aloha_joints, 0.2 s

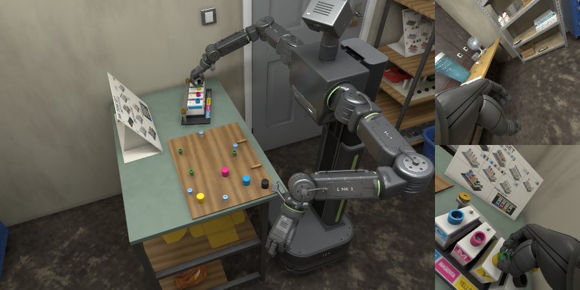R joints 106 99 -124 92 77 -35 16, 424 -585 129, 0 0 -100, 97 -26 0, 13, tips 12 24 105, 20 48 105, 5 50 105, -8 36 47, -18 35 43. L joints 99 90 -101 110 57 -68 62, 471 487 231, 0 0 -100, -82 -57 0, 39, tips 13 -13 105, 20 -65 106, 6 -65 105, -9 -34 56, -18 -33 50. Torso joints 760. Base. Camera 732 930 1127, -18 -70 -69, -95 31 -7
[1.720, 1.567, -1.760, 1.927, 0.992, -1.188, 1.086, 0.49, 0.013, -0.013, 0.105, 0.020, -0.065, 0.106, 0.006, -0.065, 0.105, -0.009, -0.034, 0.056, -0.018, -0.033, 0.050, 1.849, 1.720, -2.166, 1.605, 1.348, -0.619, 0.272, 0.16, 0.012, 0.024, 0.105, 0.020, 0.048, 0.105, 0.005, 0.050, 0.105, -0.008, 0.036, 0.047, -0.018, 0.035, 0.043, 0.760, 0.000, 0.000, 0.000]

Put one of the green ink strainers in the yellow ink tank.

[1.720, 1.566, -1.759, 1.927, 0.992, -1.189, 1.086, 0.49, 0.013, -0.013, 0.105, 0.020, -0.065, 0.106, 0.006, -0.066, 0.105, -0.009, -0.033, 0.056, -0.018, -0.033, 0.049, 1.849, 1.719, -2.166, 1.600, 1.355, -0.619, 0.266, 0.14, 0.012, 0.024, 0.105, 0.020, 0.048, 0.106, 0.005, 0.051, 0.106, -0.009, 0.036, 0.047, -0.018, 0.035, 0.043, 0.760, 0.000, 0.000, 0.000]
